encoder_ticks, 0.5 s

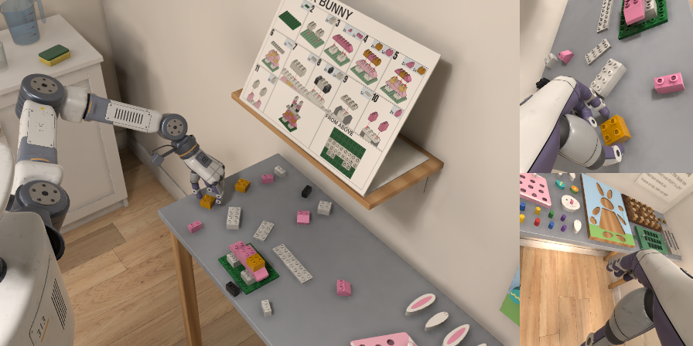R joints 68 62 -42 135 -113 101 -120, 444 -238 1027, 0 0 -100, 100 0 0, 96, tips 15 -12 123, 21 106 124, 4 106 125, -13 107 122, -28 104 102. L joints 63 105 -89 98 129 -40 -60, 379 554 825, 0 0 -100, -87 50 0, 25, tips 15 -19 125, 15 -75 126, 6 -43 74, -10 -40 66, -22 -39 59. Torso joints 624. Base. Camera 449 -612 1944, 4 75 -66, 100 -6 0
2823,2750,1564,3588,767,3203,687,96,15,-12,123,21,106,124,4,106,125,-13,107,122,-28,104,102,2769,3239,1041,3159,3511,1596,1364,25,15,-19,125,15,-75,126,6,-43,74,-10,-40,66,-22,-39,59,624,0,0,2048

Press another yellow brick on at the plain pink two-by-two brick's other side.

2824,2749,1564,3588,767,3203,687,96,15,-12,123,21,106,124,4,106,125,-13,107,122,-28,104,102,2768,3234,1031,3155,3516,1605,1354,0,16,-31,123,17,-57,124,6,-44,73,-10,-40,66,-21,-39,59,624,0,0,2048
